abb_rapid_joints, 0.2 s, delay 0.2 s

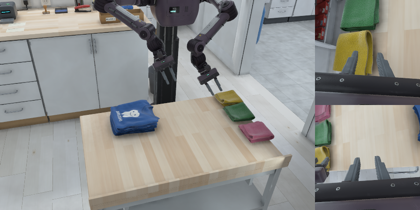R joints 103 57 -123 110 -32 -13 -39, 568 -182 950, 53 30 -80, 1 -94 -34, 31. L joints 87 -1 -122 68 -73 -31 -21, 600 77 864, 54 39 -75, 1 -89 -45, 40. Torso joints 763. Base. Camera 1842 -619 1713, -79 23 -56, 27 96 2
T_ROB_R: MoveAbsJ [102.7,56.9,-122.7,109.7,-31.5,-13.3,-38.9], vmax, fine, tool0;
T_ROB_R: g_MoveTo 30.8;
T_ROB_L: MoveAbsJ [86.9,-1.5,-121.8,68.4,-73.3,-31.1,-21.2], vmax, fine, tool0;
T_ROB_L: g_MoveTo 40.0;
Set_torso [763.0];
Set_base [0.0,0.0,0.0];

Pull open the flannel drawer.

T_ROB_R: MoveAbsJ [102.7,57.0,-122.7,109.8,-31.5,-13.3,-38.9], vmax, fine, tool0;
T_ROB_L: MoveAbsJ [94.4,13.2,-117.3,86.7,-67.9,-29.8,-19.0], vmax, fine, tool0;
Set_base [0.1,-0.2,0.0];
